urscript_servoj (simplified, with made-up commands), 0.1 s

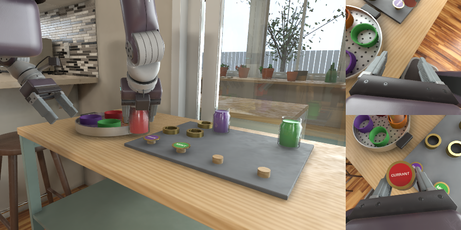R joints 13 3 97 69 107 34 18, 400 -144 102, 44 45 -78, 72 -70 0, 59. L joints 9 27 69 94 -71 -45 167, 321 79 90, 21 -64 -74, -95 -32 1, 79. Torso joints 783. Base. Camera -83 -546 245, 83 51 -22, 52 -85 2
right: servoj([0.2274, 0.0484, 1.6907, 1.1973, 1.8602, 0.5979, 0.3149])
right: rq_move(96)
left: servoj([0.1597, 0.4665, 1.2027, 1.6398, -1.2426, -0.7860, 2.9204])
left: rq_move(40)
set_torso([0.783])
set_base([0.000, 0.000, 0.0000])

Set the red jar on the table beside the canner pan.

right: servoj([0.0576, 0.1153, 1.6847, 1.2045, 1.9636, 0.6210, 0.2160])
right: rq_move(123)
left: servoj([0.1599, 0.4677, 1.2021, 1.6389, -1.2435, -0.7862, 2.9213])
set_base([0.000, 0.000, -0.0001])
